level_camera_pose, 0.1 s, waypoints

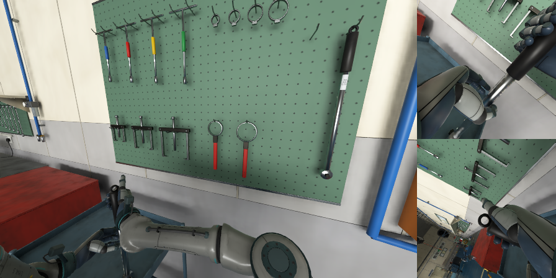R -369 288 430, -98 -19 6, 4 10 99, 0, tips 65 96 79, 21 43 88, 5 36 82, -11 34 78, -29 47 77. L -319 469 429, 90 25 36, 38 -1 -92, 34, tips 15 -23 122, 21 -73 123, 4 -73 123, -13 -73 119, -27 -74 108. Camera 1460, 0 21 98, 100 0 0
R408572357402481506504510599000t500500500i500500500m500500500r500500500l500500500 L420617357590525536538499408034t500500500i500500500m500500500r500500500l500500500

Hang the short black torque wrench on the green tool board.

R407572357403478505503509600000t500500501i500497494m500500494r500499494l500499499 L421617356589526537538499408025t500496500i500505500m500506500r500506500l500505500
